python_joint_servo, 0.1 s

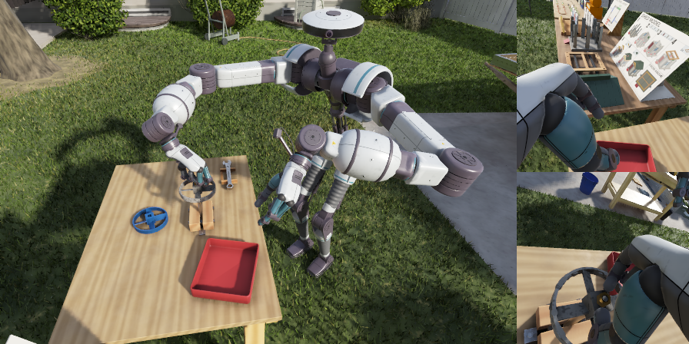R joints 112 23 -93 67 126 -76 -73, 787 6 1060, 0 -2 -100, -38 92 -2, 16, tips 24 32 133, 26 83 135, 9 54 85. L joints 91 69 -62 120 40 -79 122, 758 360 1168, 55 -34 -77, -52 -86 1, 34, tips 21 -20 153, 22 -95 154, 8 -54 93. Torso joints 491. Base. Camera 1174 859 1786, -51 -63 -59, -78 62 1
right.servo_j([1.961, 0.407, -1.628, 1.176, 2.204, -1.327, -1.282])
right.gripper.move(0.016)
right.move_thumb(0.024, 0.032, 0.133)
right.move_index(0.026, 0.083, 0.135)
right.move_middle(0.009, 0.054, 0.085)
left.servo_j([1.590, 1.205, -1.088, 2.089, 0.705, -1.381, 2.123])
left.gripper.move(0.034)
left.move_thumb(0.021, -0.020, 0.153)
left.move_index(0.022, -0.095, 0.154)
left.move_middle(0.008, -0.054, 0.093)
torso.move(0.491)
base.move(0.000, 0.000, 0.000)

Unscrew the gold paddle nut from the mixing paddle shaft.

right.servo_j([2.010, 0.522, -1.697, 1.386, 2.094, -1.003, -0.813])
right.gripper.move(0.013)
right.move_thumb(0.025, 0.034, 0.133)
right.move_index(0.026, 0.083, 0.136)
right.move_middle(0.009, 0.054, 0.093)
left.servo_j([1.591, 1.206, -1.088, 2.088, 0.705, -1.381, 2.122])
left.move_thumb(0.022, -0.020, 0.153)
left.move_middle(0.008, -0.054, 0.094)
